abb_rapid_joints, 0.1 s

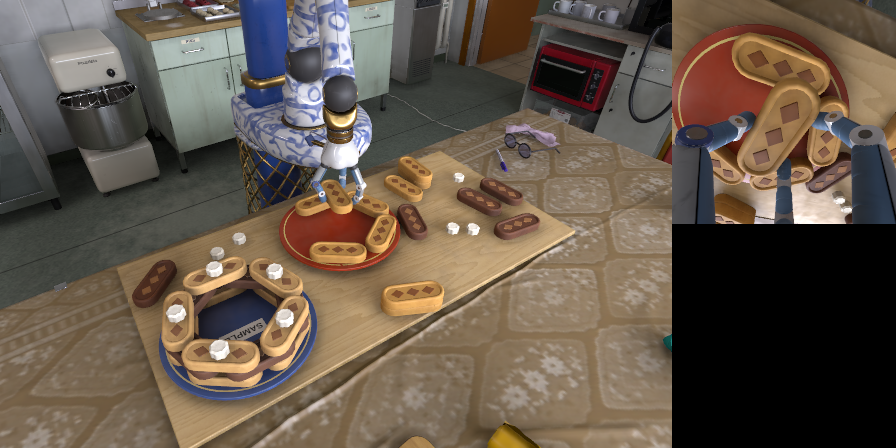R joints 13 21 -8 129 6 30 -102, 384 -118 101, 0 1 -100, 23 97 0, 67, tips 0 -43 147, 36 20 147, -35 21 146. Torso joints 512. Base. Camera 1100 -638 706, -64 45 -62, 58 81 -1
MoveAbsJ [12.9,20.8,-8.1,129.4,6.1,30.4,-102.3], vmax, fine, tool0;
g_MoveTo 67.3;
Set_thumb [0.0,-43.1,146.8];
Set_index [35.6,20.2,146.7];
Set_middle [-35.3,20.6,146.3];
Set_torso [511.9];
Set_base [0.0,0.0,0.0];

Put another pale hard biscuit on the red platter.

MoveAbsJ [20.4,23.7,-9.1,124.9,7.1,31.7,-107.4], vmax, fine, tool0;
g_MoveTo 52.3;
Set_thumb [0.0,-37.0,145.1];
Set_index [29.3,14.7,145.5];
Set_middle [-29.6,16.1,145.2];
Set_base [0.1,0.0,0.0];
